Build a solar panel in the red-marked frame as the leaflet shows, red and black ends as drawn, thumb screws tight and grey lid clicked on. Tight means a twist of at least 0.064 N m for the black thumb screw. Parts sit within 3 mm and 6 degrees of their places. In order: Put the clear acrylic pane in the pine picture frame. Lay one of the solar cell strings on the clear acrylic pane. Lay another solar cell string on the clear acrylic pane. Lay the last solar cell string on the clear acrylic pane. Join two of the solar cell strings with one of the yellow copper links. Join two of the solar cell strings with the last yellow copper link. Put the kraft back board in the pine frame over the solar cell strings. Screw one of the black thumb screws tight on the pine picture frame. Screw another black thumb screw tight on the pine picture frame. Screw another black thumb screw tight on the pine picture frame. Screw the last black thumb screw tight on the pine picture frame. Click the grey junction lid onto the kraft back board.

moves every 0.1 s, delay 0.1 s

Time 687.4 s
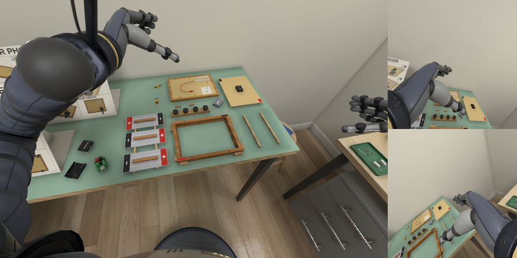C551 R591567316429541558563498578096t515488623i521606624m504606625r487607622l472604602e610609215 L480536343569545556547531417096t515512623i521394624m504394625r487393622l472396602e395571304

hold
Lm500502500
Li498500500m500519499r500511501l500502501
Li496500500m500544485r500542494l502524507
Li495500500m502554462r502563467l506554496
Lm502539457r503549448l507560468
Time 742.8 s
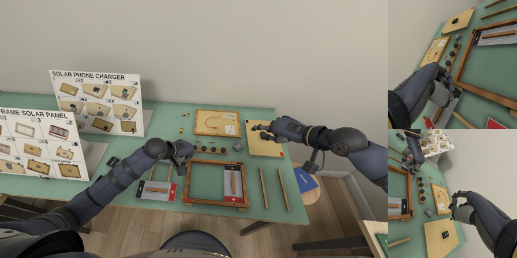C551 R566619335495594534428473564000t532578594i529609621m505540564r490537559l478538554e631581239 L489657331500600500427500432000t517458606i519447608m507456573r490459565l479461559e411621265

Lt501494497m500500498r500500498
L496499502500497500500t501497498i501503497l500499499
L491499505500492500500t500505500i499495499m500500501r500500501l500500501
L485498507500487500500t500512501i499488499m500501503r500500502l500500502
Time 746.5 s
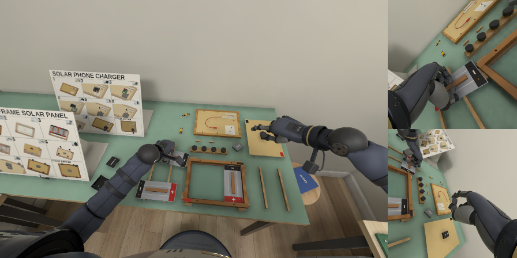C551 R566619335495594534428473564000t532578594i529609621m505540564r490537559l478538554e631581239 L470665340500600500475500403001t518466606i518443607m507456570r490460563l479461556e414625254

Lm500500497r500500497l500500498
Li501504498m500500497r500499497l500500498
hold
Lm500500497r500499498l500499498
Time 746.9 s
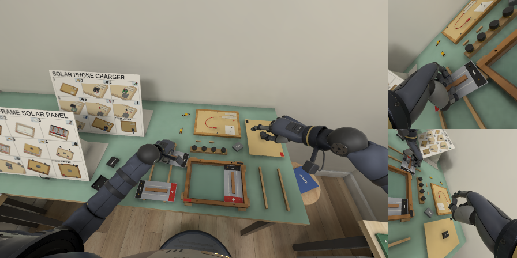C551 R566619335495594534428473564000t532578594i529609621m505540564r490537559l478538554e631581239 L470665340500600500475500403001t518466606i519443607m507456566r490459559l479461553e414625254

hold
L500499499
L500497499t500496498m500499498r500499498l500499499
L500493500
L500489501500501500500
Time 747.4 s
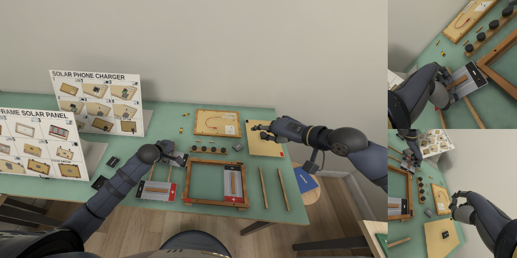C551 R566619335495594534428473564000t532578594i529609621m505540564r490537559l478538554e631581239 L470665340500600500475500403002t518466606i519443607m507455563r490458557l478459551e414625254

L504483498500503500500i501505498r499499499l500499500
L508480495500507500500
L514486492500512500500
L519495489500516500500
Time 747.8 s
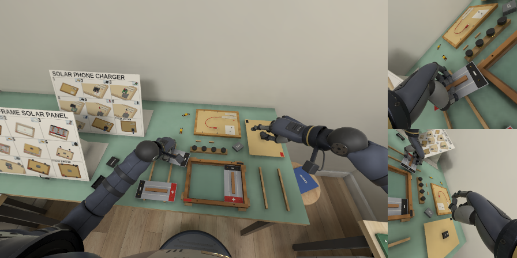C551 R566619335495594534428473564000t532578594i529609621m505540564r490537559l478538554e631581239 L473658339500600500468500405002t517466606i519443608m507455562r490457556l478458551e412624257

L522499487500518500500
L523499487500519500500
L522499487500519499500
L522500487500519499500
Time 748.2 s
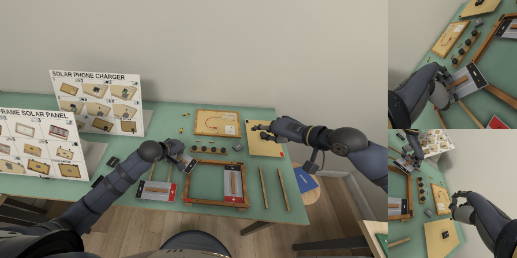C551 R566619335495594534428473564000t532578594i529609621m505540564r490537559l478538554e631581239 L481657334499600500447500415002t517466606i519443608m507455562r490457556l478458551e411623259

L522500486500519500500
L522500486500519500500
L522500487499518500500
L522500487499518499500
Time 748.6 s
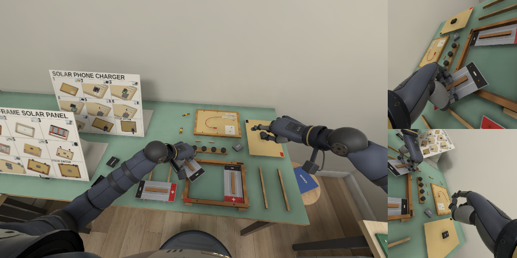C551 R566619335495594534428473564000t532578594i529609621m505540564r490537559l478538554e631581239 L491657328500600501425500434002t517466606i519443608m507455562r490457556l478458551e411621264

L522500487500519499500
L522500487500519500500
L522499487500518500500
L522499487500518499500
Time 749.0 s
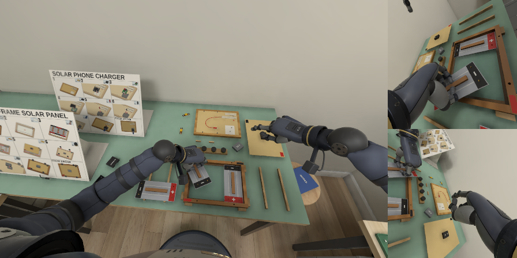C551 R566619335495594534428473564000t532578594i529609621m505540564r490537559l478538554e631581239 L501657322500600500409500458002t517466606i519443608m507455562r490457556l478458551e413620270

L522500487499518499500
L522500487499519500500
L522500487500519500500
L521500487500518500500
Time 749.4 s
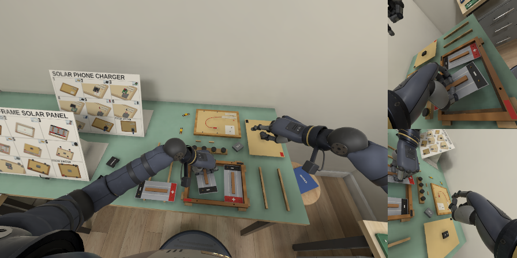C551 R566619335495594534428473564000t532578594i529609621m505540564r490537559l478538554e631581239 L511657317500600500401500485002t517466606i519443608m507455562r490457556l478458551e418619277

L517502489500514500500
L512506493500510500500
L506509496
L502509499
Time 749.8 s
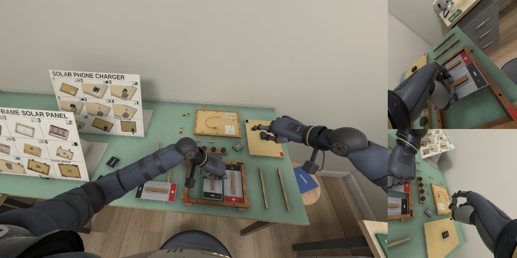C551 R566619335495594534428473564000t532578594i529609621m505540564r490537559l478538554e630581239 L518659312500600500400500507002t517466606i519443608m507455562r490457556l478458551e424619281

L500506499
L500501500500500499500
hold
hold
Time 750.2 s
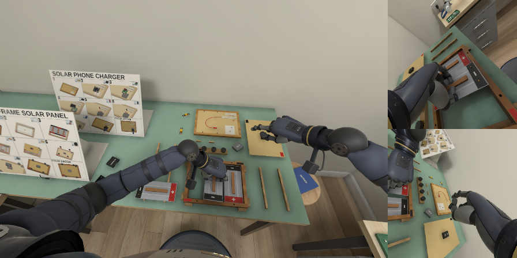C551 R566619335495594534428473564000t532578594i529609621m505540564r490537559l478538554e631581239 L519661312500600500400500508002t517466606i519443608m507455562r490457556l478458551e425619281

Lt501496499
hold
hold
L501501501497498501500
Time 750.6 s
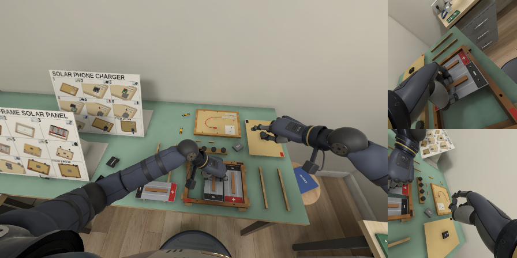C551 R566619335495594534428473564000t532578594i529609621m505540564r490537559l478538554e631581239 L519661312500600500400500507002t518466606i519443608m507455562r490457556l478458551e425619281

L502503502494497501500
L502504502
L500504501
L500503501
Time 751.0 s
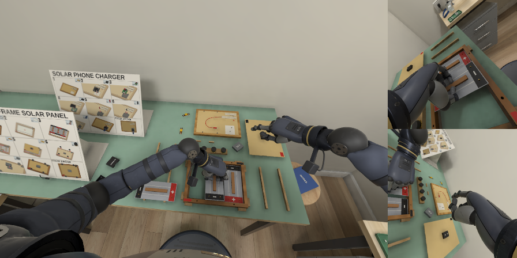C551 R566619335495594534428473564000t532578594i529609621m505540564r490537559l478538554e630581239 L519662312500600495400500505002t518466606i519443608m507455562r490457556l478458551e426619281

L500501502
L500500503
L500500503
L500501501501499500500
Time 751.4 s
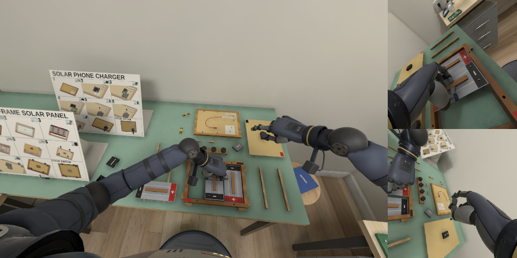C551 R566619335495594534428473564000t532578594i529609621m505540564r490537559l478538554e631581239 L519663313500600495400500505002t518466606i519443608m507455562r490457556l478458551e427619281

L500503500503499500500
L500505499504500500500
L500506498503500500500
L499505498502500500500
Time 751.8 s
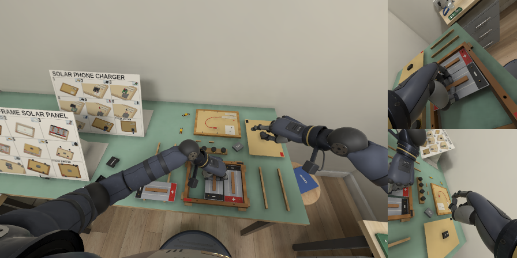C551 R566619335495594534428473564000t532578594i529609621m505540564r490537559l478538554e631581239 L519664313500600498400500504002t518466607i519443608m507455562r490457556l478458551e426619280

L499504499
L500503499
hold
L501500499
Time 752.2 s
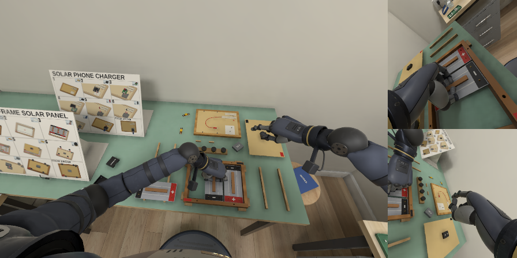C551 R566619335495594534428473564000t532578594i529609621m505540564r490537559l478538554e631581239 L519666313500600500400500504002t518466607i519443608m507455562r490457556l478458551e426620279

L502500499
L503500499
L503500500
hold
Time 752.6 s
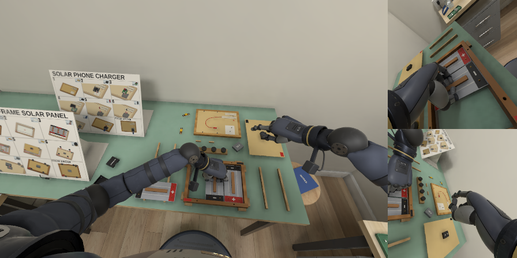C551 R566619335495594534428473564000t532578594i529609621m505540564r490537559l478538554e631581239 L520666313500600500400500504002t518466607i519443608m507455562r490457556l478458551e427620279

hold
hold
L501500500500501500500
L502500499500502500500
L502500499500502500500
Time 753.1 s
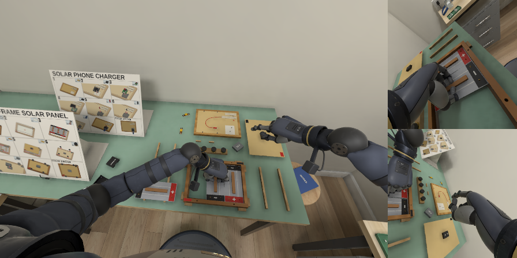C551 R566619335495594534428473564000t532578594i529609621m505540564r490537559l478538554e631581239 L521666313500600500400500505002t518466607i519443608m507455562r490457556l478458551e427620280

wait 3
Lt500498499i500503499
Lt500501500i500501500
Lt500502500i500498500
Lt500503501i500497500
Lt500504501i500496500
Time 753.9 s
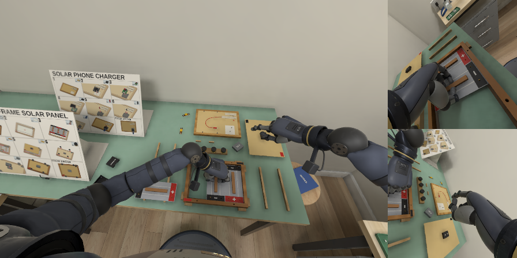C551 R566619335495594534428473564000t532578594i529609621m505540564r490537559l478538554e630581239 L521666313500600500400500507004t518468607i519442608m507455562r490457556l478458551e428620280

Lt500502500
Lt500502500
Lt500501499
Lt500499500i500499500m500501503r500501502l500501501
hold
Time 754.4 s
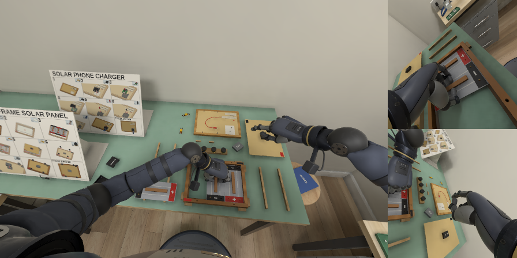C551 R566619335495594534428473564000t532578594i529609621m505540564r490537559l478538554e631581239 L521666313500600500400500507009t518471607i519439608m507455563r490457556l478458551e428620280

Lt500499500l500500501
Lr500500501l501500501
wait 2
L500493500t500503500i499496500m500500503r500500502l501501502
L499486500m500500506l500501504
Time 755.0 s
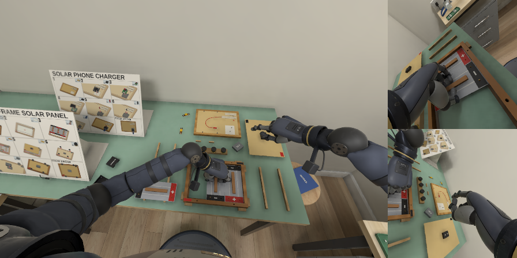C551 R566619335495594534428473564000t532578594i529609621m505540564r490537559l478538554e631581239 L521666313500600500400500507007t518470607i519438608m507456565r490458558l478459553e428620280

L496479500501498498500i499497500m500500506r501503504
L492477499502495497500m500500505r500502504l500500503
L485483497503490495500t499500500
L480489495504486492500r500500502l500500502
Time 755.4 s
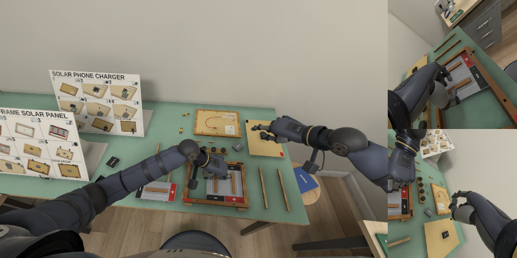C551 R566619335495594534428473564000t532578594i529609621m505540564r490537559l478538554e630581238 L519658312502600502400502503012t518472607i518434608m507456572r490461562l478460557e424619280

L477493494505485491500m500500501r500500502
L477493495506485491500l501500501
L478494496506485492500r500499501
L478494495505485492500r500499501l501501501
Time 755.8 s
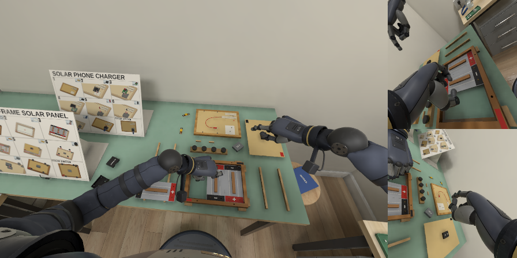C551 R566619335495594534428473564000t532578594i529609621m505540564r490537559l478538554e631581239 L511654311513599511403515482012t517472607i518434608m507456574r490461565l478460559e412621267

L478494495505485492500
L477494495505485492500
L477495495505484492500
L477495495504483493500
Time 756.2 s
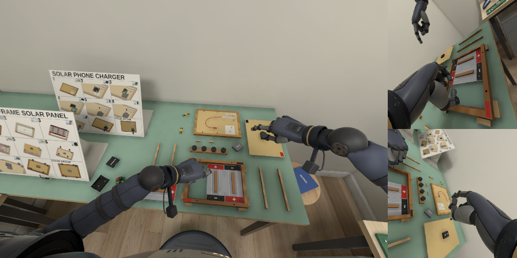C551 R566619335495594534428473564000t532578594i529609621m505540564r490537559l478538554e630581239 L501651309522595522412529462012t517472607i518434608m507456574r490460566l479461560e402620249

L477496495502483495500
L476497495500483496500
L476499496498482497500
L476501496497482499500
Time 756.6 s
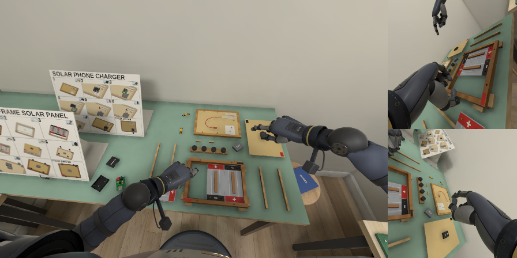C551 R566619335495594534428473564000t532578594i529609621m505540564r490537559l478538554e631581239 L491649307523592531427537443012t517472607i518434608m507456574r490460566l479461560e401619228

L477501496495482500500
L478502497493483501500e524501468
L480504500491484502500
L482504502490484503500
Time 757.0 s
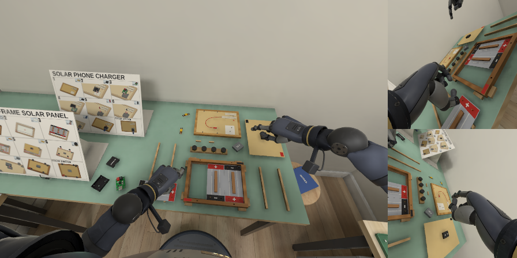C551 R566619335495594534428473564000t532578594i529609621m505540564r490537559l478538554e631581239 L480649306516594529445533423012t517472607i518434608m507456574r490460566l479461560e408618212

L482504506490485503500
L483504508490485503500
L483504507490485503500
L482504505490485503500
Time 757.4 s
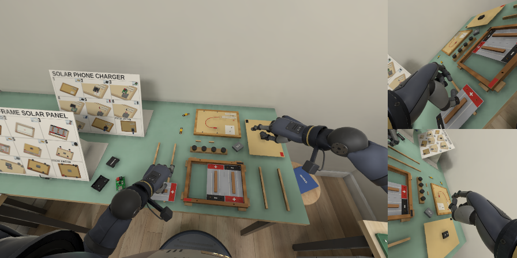C551 R566619335495594534428473564000t532578594i529609621m505540564r490537559l478538554e631581239 L471651307507599516467517407012t517472607i518434608m507456574r490460566l479461560e421622210

L481504502490485503500e512506507
L480505499491486503500e502503509
L482508493493489502500e497499499
L487510488496494501500
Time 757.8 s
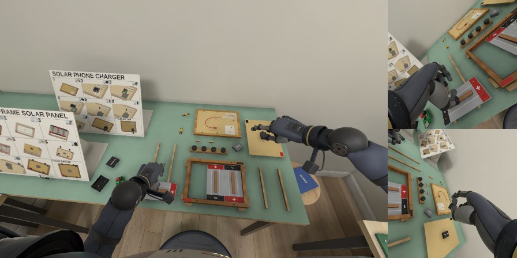C551 R566619335495594534428473564000t532578594i529609621m505540564r490537559l478538554e630581239 L462654307501600503487503401012t517472607i518434608m507456574r490460566l479461560e423623211

L493508487498497501500
L497506490
L499503495
L499501499
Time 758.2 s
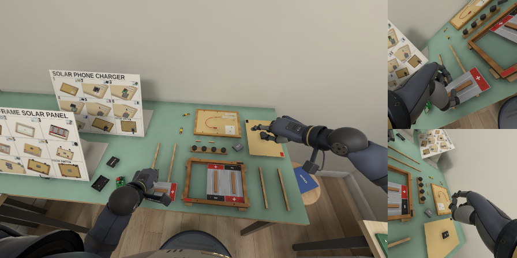C551 R566619335495594534428473564000t532578594i529609621m505540564r490537559l478538554e631581239 L460657302500600500491500400012t517472607i518434608m507456574r490460566l479461560e423621207

hold
hold
hold
L500508499
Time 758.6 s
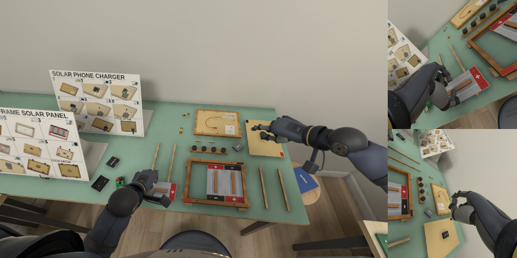C551 R566619335495594534428473564000t532578594i529609621m505540564r490537559l478538554e631581239 L460657302500600500491500400012t517472607i518434608m507456574r490460566l479461560e422621206

L500515499501499500500
L499517499
L500515500500499500500
L500512500
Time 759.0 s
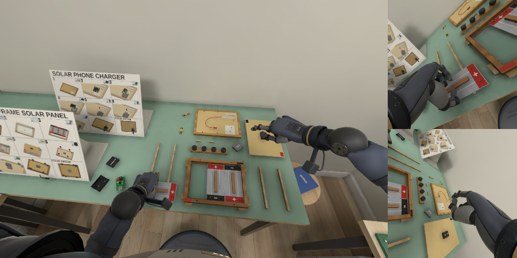C551 R566619335495594534428473564000t532578594i529609621m505540564r490537559l478538554e631581239 L459663302500600500492500400012t517472607i518434608m507456574r490460566l479461560e423620205

L500507500
L499503500
hold
Li499500500
hold
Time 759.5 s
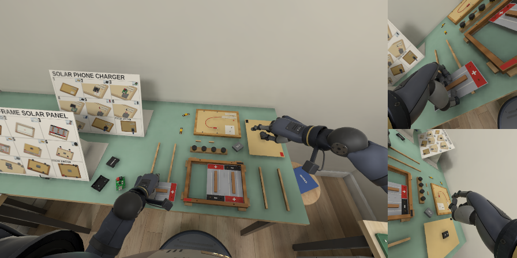C551 R566619335495594534428473564000t532578594i529609621m505540564r490537559l478538554e630581239 L459665302500600500493500400012t517472606i517434607m507456574r490460566l479461560e423620205

hold
L500501500
Lt500496500i500503501
Lt500495500i500504501
Li500505501
Li500505500
Li500505500
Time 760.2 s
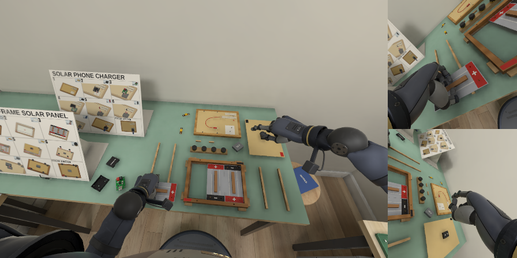C551 R566619335495594534428473564000t532578594i529609621m505540564r490537559l478538554e630581239 L459665302500600500493500400005t517468607i518438608m507456574r490460566l479461560e423621205

Lt500503500i500505500
Li500505500
Lt501500500i500499500
Lt501496499i500501499m500500499r500500499l500500499
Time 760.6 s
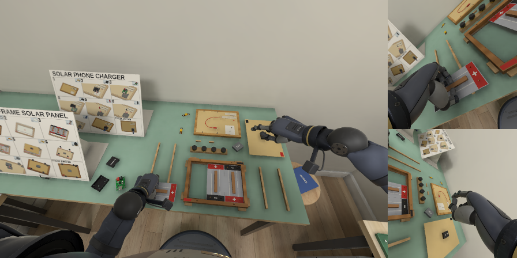C551 R566619335495594534428473564000t532578594i529609621m505540564r490537559l478538554e630581239 L459665302500600500493500400004t517470606i519444607m507456574r490460566l479461560e423621205

Lt501494498i501502498m500500497r500500497l500500497
Ll501500497
Lt500496499i501504499m500500497r500500497
Lm500500497r500500497l501499497
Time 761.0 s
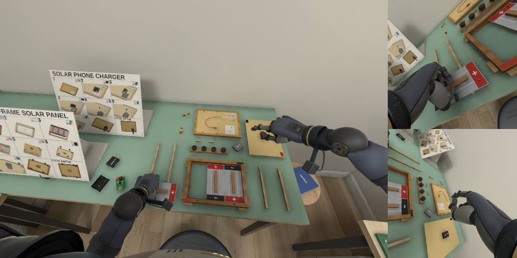C551 R566619335495594534428473564000t532578594i529609621m505540564r490537559l478538554e631581239 L459665302500600500493500400002t518467606i519443607m507456572r490460563l479461557e423620205

Lm500500497
Lm500500497r500500497l500500498
Lm500500497r500499497l500500498
hold
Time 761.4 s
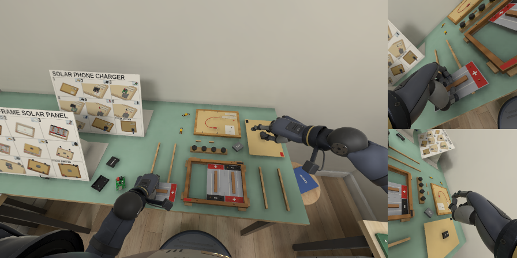C551 R566619335495594534428473564000t532578594i529609621m505540564r490537559l478538554e630581239 L459665302500600500493500400001t518466606i519443607m507456568r490460560l479460554e423620205

Li500504498m500500497r500499498l500499498
L500499500
L500496500
L500493500m500499498r499499499l500499499
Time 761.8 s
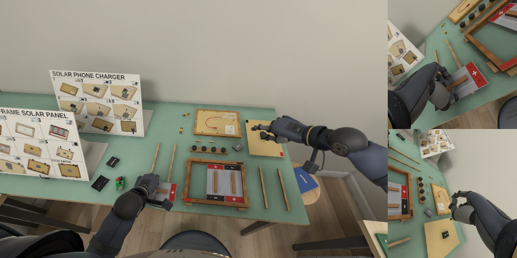C551 R566619335495594534428473564000t532578594i529609621m505540564r490537559l478538554e630581239 L459665302500600500493500400002t518466607i519443608m507456564r490459557l479459552e423620205

L500489501
L503484504500503500500
L507481506500506500500t500497498r500499499
L511487504500511500500
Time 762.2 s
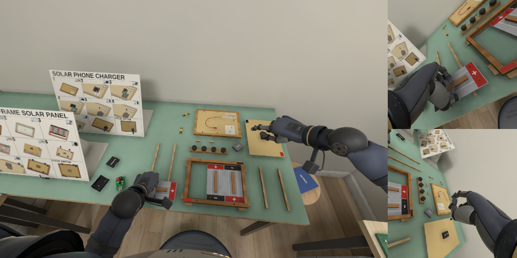C551 R566619335495594534428473564000t532578594i529609621m505540564r490537559l478538554e630581239 L460661303500600500491500400002t518466607i519443608m507455562r490458557l478458551e423621206

L514494501500515500500
L516499500500517500500
L516500502500518500500
L517500504500518500500
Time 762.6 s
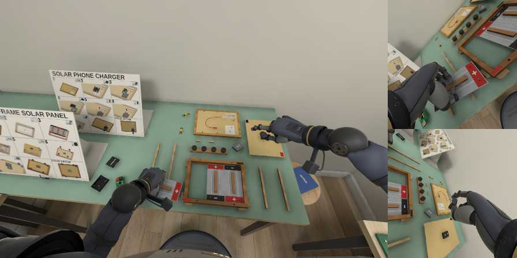C551 R566619335495594534428473564000t532578594i529609621m505540564r490537559l478538554e631581239 L467657304500600500468500405002t518466606i519443608m507455562r490458556l478458551e415622215

L517500505500517500500
L517500505499517499500
L517499504499518499500
L516499504500518500500
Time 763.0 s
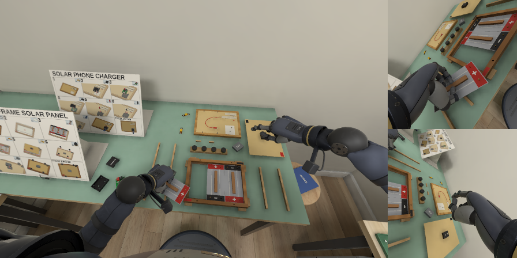C551 R566619335495594534428473564000t532578594i529609621m505540564r490537559l478538554e631581239 L473657305500600500447500415002t518466606i519443608m507455562r490458556l478458551e411623224

L516500504500517500500
L517500504500517499500
L517500505500517499500
L517500505500517500500
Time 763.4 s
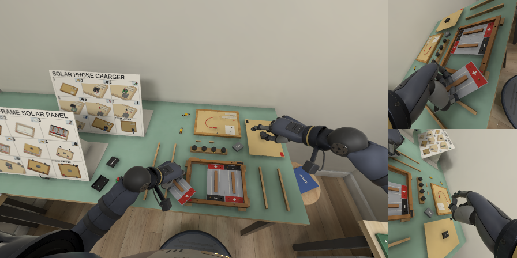C551 R566619335495594534428473564000t532578594i529609621m505540564r490537559l478538554e631581239 L481657307500600500426500432002t518466606i519443608m507455562r490458556l478458551e408624236

L517500504500517500500
L517499504499517499500
L517499504499518499500
L517500505500518500500
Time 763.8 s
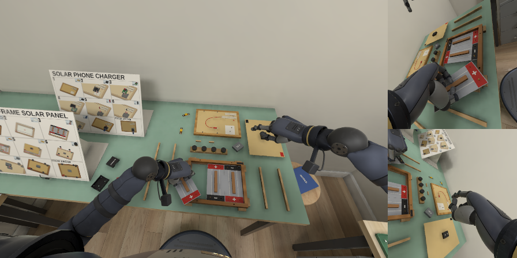C551 R566619335495594534428473564000t532578594i529609621m505540564r490537559l478538554e631581239 L488657309500600500411500454002t518466606i518443608m507455562r490458556l478458551e408624248

L517500505500517500500
L517499504500517499500i501505497r500499500
L517499504500517499500
L517500504500517500500
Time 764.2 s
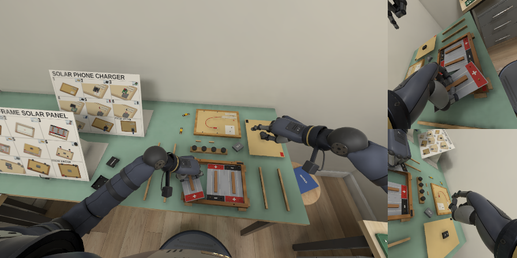C551 R566619335495594534428473564000t532578594i529609621m505540564r490537559l478538554e630581239 L495657311500600500402500479002t518466606i519443608m507455562r490457556l478458551e411623260

L516500504500517500500
L513503504499513500500
L509507502499509499500
L504509501500505499500
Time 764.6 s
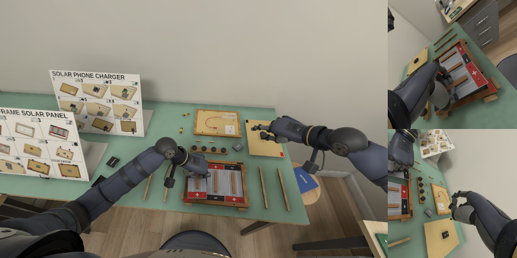C551 R566619335495594534428473564000t532578594i529609621m505540564r490537559l478538554e630581238 L502658313499600500400499502002t518466606i519443608m507455562r490457556l478458551e417622270

L501508500
L500505500
hold
hold
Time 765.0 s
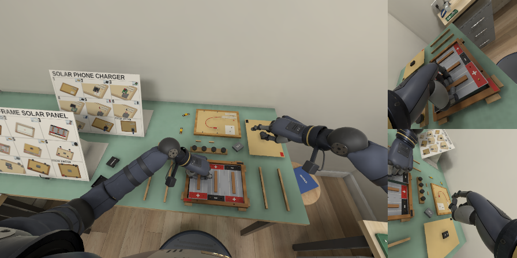C551 R566619335495594534428473564000t532578594i529609621m505540564r490537559l478538554e631581239 L503661313500600500400500507002t518466606i519443608m507455562r490457556l478458551e418622270

hold
hold
L499501501497501501500
L499502502495502501500
L500503501
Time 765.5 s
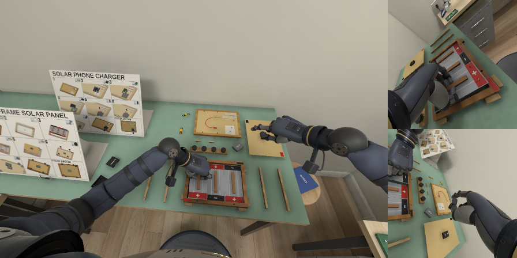C551 R566619335495594534428473564000t532578594i529609621m505540564r490537559l478538554e631581239 L503661314500600498400500507002t518466606i519443608m507455562r490457556l478458551e418622271

L500505501
L500503501
L500501502
L500500502
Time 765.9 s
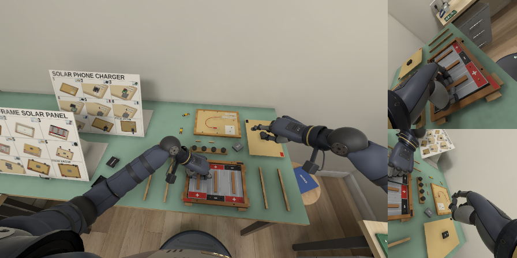C551 R566619335495594534428473564000t532578594i529609621m505540564r490537559l478538554e630581239 L503663314499600495400500509002t518466606i519443608m507455562r490457556l478458551e419622272

L500500502
L501501502501500501500
L501503501503500501500
L500503500504500502500
